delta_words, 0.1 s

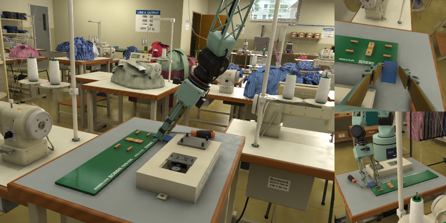R 12 380 1027, -46 87 18, 37 1 93, 65. Base. Camera 417, 2 28 96, 100 -5 0

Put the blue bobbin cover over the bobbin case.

R close 40
